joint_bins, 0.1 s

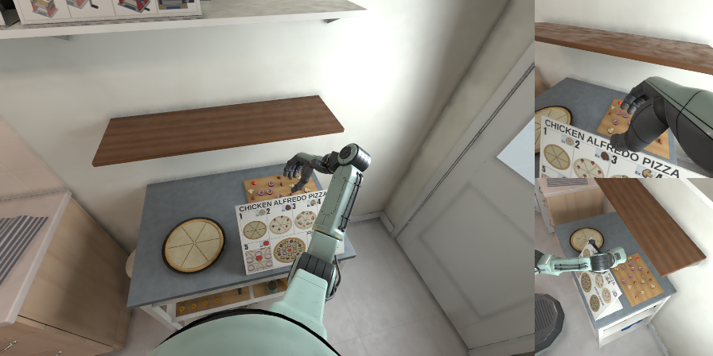R joints 41 36 82 44 -98 -15, 651 -258 314, 2 50 -87, 100 -3 0, 59, tips 19 17 149, 27 96 150, 5 95 150, -16 97 145. Torso joints 830. Base. Head -15 47. Camera 107 -21 951, 66 -18 -73, -26 -97 0

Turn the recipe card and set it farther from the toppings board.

129 124 131 128 128 127 132 128 128 128 128 127 128 128 128 128 128 127 128 128 128 128 128 128 128
